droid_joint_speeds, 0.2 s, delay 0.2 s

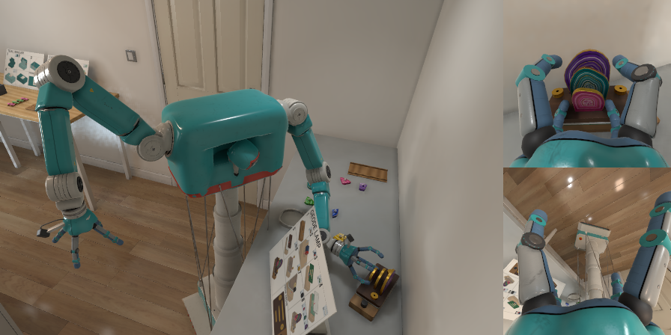R joints 8 146 -51 130 -46 38 18, 201 -527 329, 0 2 -100, -86 50 1, 126, tips 0 -73 123, 96 0 109, 0 72 123, -95 0 110. L joints 13 24 -42 71 101 56 71, 541 332 99, 95 32 3, 22 -71 66, 93, tips 0 53 123, 53 0 123, 0 -53 123, -53 0 124. Torso joints 650. Base. Camera 985 -428 1058, -72 40 -57, 47 88 2

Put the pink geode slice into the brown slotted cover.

[0.00, 0.00, 0.00, 0.00, 0.00, 0.00, 0.00, 0.00, 0.000, 0.000, 0.000, 0.000, 0.000, 0.000, 0.000, 0.000, 0.000, 0.000, 0.000, 0.000, -0.01, 0.01, 0.02, 0.07, 0.03, -0.01, -0.06, 0.24, 0.000, 0.000, 0.000, 0.000, 0.000, 0.000, 0.000, 0.000, 0.000, 0.000, 0.000, 0.000, 0.000, 0.000, 0.000, 0.00]
